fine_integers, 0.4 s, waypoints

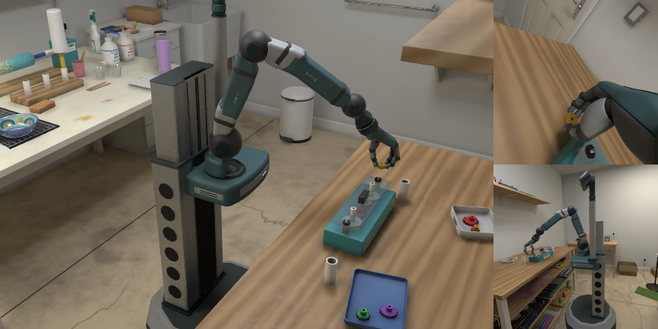R 539 209 113, 0 0 -100, 93 37 1, 20, tips 15 28 124, 25 62 126, 7 64 125. Base. Camera 862 -1313 925, -42 77 -48, 88 48 0
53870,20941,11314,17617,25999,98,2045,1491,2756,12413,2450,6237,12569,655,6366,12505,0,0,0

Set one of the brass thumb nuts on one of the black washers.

54778,14516,15793,19131,24938,51,529,1591,4001,12100,2286,5501,12370,637,5946,12359,-1,0,2
